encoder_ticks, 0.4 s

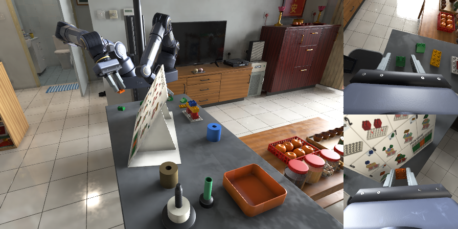R joints 50 49 67 79 127 -55 -21, 622 -288 202, 45 32 -83, 59 -81 1, 31. L joints -40 71 -4 80 141 -85 160, 414 34 54, -9 71 -69, 99 12 0, 54. Torso joints 477. Base. Camera 1443 -394 483, -81 35 -47, 40 91 -2
2612,2608,2811,2950,3489,1426,1812,31,1593,2860,2006,2961,3650,1084,3870,54,477,0,0,2048

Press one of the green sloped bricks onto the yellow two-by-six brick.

2611,2608,2810,2950,3488,1426,1813,0,1602,2876,2002,2959,3647,1098,3876,54,477,0,0,2048
